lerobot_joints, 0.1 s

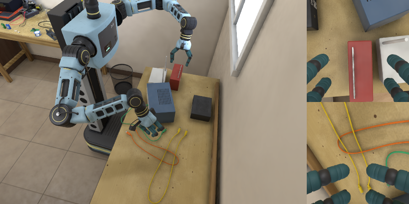R joints 9 62 -10 120 -135 84 59, 492 -366 134, 46 -13 -88, -76 45 -47, 17, tips 19 -17 109, 19 17 109, -19 17 109, -19 -17 109. L joints 98 42 -97 93 109 -77 49, 501 119 204, -4 -30 -95, -100 1 4, 76, tips 19 46 131, 19 -46 131, -19 -46 131, -19 46 131. Torso joints 704. Base. Camera 608 -833 946, -17 62 -77, 96 29 2
{"right_j1.pos": 9.3, "right_j2.pos": 61.8, "right_j3.pos": -9.6, "right_j4.pos": 120.2, "right_j5.pos": -134.9, "right_j6.pos": 84.1, "right_j7.pos": 59.0, "right_grip.pos": 16, "right_thumb_x.pos": 18.6, "right_thumb_y.pos": -16.6, "right_thumb_z.pos": 108.8, "right_index_x.pos": 18.6, "right_index_y.pos": 17.0, "right_index_z.pos": 108.8, "right_middle_x.pos": -18.6, "right_middle_y.pos": 16.9, "right_middle_z.pos": 108.6, "right_ring_x.pos": -18.6, "right_ring_y.pos": -16.8, "right_ring_z.pos": 108.8, "left_j1.pos": 98.4, "left_j2.pos": 42.3, "left_j3.pos": -96.8, "left_j4.pos": 93.1, "left_j5.pos": 108.9, "left_j6.pos": -76.6, "left_j7.pos": 48.5, "left_grip.pos": 68, "left_thumb_x.pos": 18.6, "left_thumb_y.pos": 46.2, "left_thumb_z.pos": 131.2, "left_index_x.pos": 18.6, "left_index_y.pos": -46.4, "left_index_z.pos": 131.1, "left_middle_x.pos": -18.6, "left_middle_y.pos": -46.3, "left_middle_z.pos": 130.7, "left_ring_x.pos": -18.6, "left_ring_y.pos": 46.0, "left_ring_z.pos": 130.8, "t1.pos": 703.7, "forward.pos": 0.0, "left.pos": 0.0, "turn_left.pos": 0.0}

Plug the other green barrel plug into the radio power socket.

{"right_j1.pos": 8.6, "right_j2.pos": 62.1, "right_j3.pos": -9.1, "right_j4.pos": 120.2, "right_j5.pos": -134.6, "right_j6.pos": 83.6, "right_j7.pos": 58.9, "right_grip.pos": 16, "right_thumb_x.pos": 18.6, "right_thumb_y.pos": -16.8, "right_thumb_z.pos": 108.9, "right_index_x.pos": 18.6, "right_index_y.pos": 17.1, "right_index_z.pos": 108.6, "right_middle_x.pos": -18.6, "right_middle_y.pos": 16.9, "right_middle_z.pos": 108.5, "right_ring_x.pos": -18.6, "right_ring_y.pos": -17.0, "right_ring_z.pos": 108.9, "left_j1.pos": 98.4, "left_j2.pos": 42.0, "left_j3.pos": -96.8, "left_j4.pos": 93.3, "left_j5.pos": 108.8, "left_j6.pos": -76.5, "left_j7.pos": 48.9, "left_grip.pos": 68, "left_thumb_x.pos": 18.5, "left_thumb_y.pos": 45.7, "left_thumb_z.pos": 130.6, "left_index_x.pos": 18.6, "left_index_y.pos": -46.4, "left_index_z.pos": 130.6, "left_middle_x.pos": -18.6, "left_middle_y.pos": -46.2, "left_middle_z.pos": 130.8, "left_ring_x.pos": -18.6, "left_ring_y.pos": 46.5, "left_ring_z.pos": 130.8, "t1.pos": 703.7, "forward.pos": 5.5, "left.pos": 36.3, "turn_left.pos": 1.8}
